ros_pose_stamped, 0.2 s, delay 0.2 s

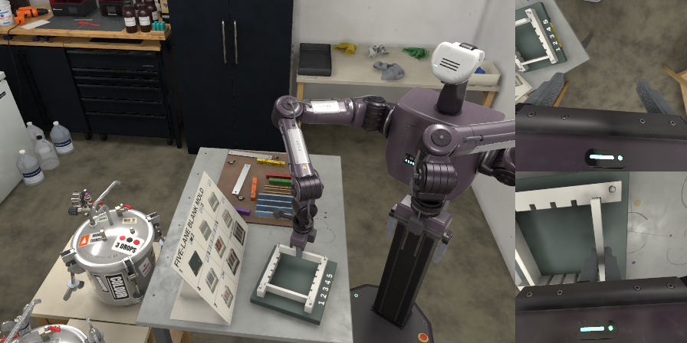R 474 -217 83, 0 0 -100, -94 -33 0, 9. L 511 123 404, 0 0 -100, 0 100 0, 110. Base. Camera 1259 277 1162, -59 -51 -62, -65 76 -1
right_pose: {position: {x: 0.4735, y: -0.2169, z: 0.0833}, orientation: {x: 0.817, y: -0.577, z: 0.001, w: 0.000}}
right_gripper: {position: 0.0088}
left_pose: {position: {x: 0.5112, y: 0.1227, z: 0.4037}, orientation: {x: 0.000, y: -1.000, z: -0.001, w: 0.001}}
left_gripper: {position: 0.1100}
base: {forward: 0.0000, left: 0.0000, turn_left: 0.000}

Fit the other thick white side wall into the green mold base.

right_pose: {position: {x: 0.4730, y: -0.2167, z: 0.0727}, orientation: {x: 0.817, y: -0.577, z: 0.001, w: 0.000}}
right_gripper: {position: 0.0000}
left_pose: {position: {x: 0.5112, y: 0.1229, z: 0.4037}, orientation: {x: 0.000, y: -1.000, z: 0.000, w: 0.000}}
base: {forward: -0.0001, left: -0.0001, turn_left: 0.000}
